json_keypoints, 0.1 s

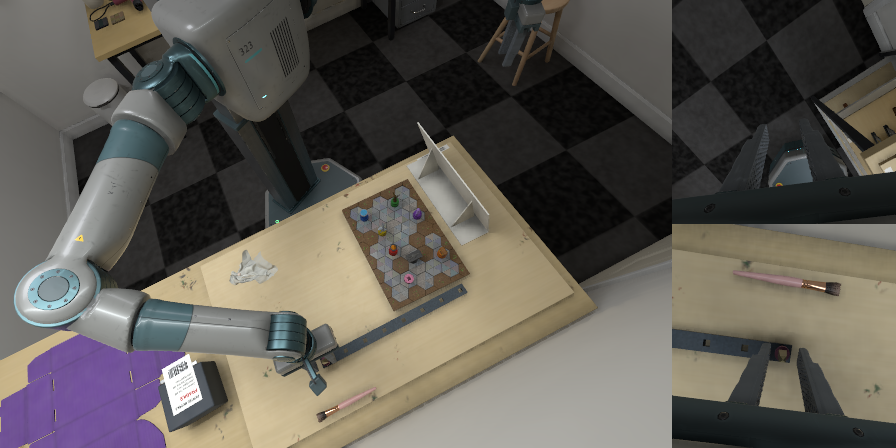R 623 -475 894, 19 -9 -98, -43 -90 0, 36. L 519 537 977, 1 -1 -100, 64 -77 1, 42. Base. Camera 720 -365 1700, -34 22 -91, 77 63 -14
{"right": {"points": [600.7, -463.9, 1011.0, 635.2, -449.2, 893.6, 611.2, -500.2, 893.7]}, "left": {"points": [518.5, 537.5, 1097.1, 539.2, 512.8, 977.3, 499.2, 560.7, 976.8]}, "base": [0.0, 0.0, 0.000]}

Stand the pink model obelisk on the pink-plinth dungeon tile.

{"right": {"points": [600.4, -463.4, 990.0, 635.3, -449.0, 872.7, 611.2, -499.9, 872.8]}, "left": {"points": [518.4, 537.6, 1097.3, 539.0, 512.8, 977.6, 499.1, 560.7, 977.0]}}
